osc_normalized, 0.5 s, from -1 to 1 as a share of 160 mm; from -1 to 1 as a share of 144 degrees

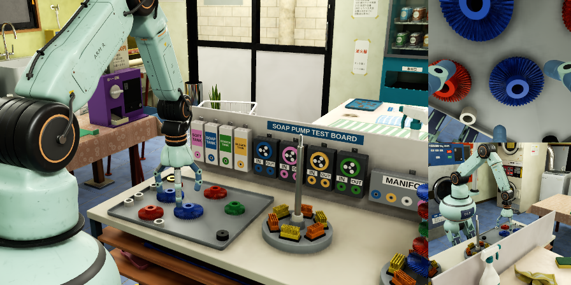R 456 79 814, -1 0 -100, 16 -99 0, 108, tips 0 -62 147, 54 31 146, -54 31 147. Base. Camera -434 -653 1359, 78 53 -33, 56 -83 -2

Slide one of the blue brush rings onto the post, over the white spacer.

[0.002, -0.001, -0.093, 0.000, 0.000, -0.002, -0.53, 0.000, 0.000, 0.000, 0.000, 0.000, 0.000, 0.000, 0.000, 0.000, 0.000, 0.000, 0.000]
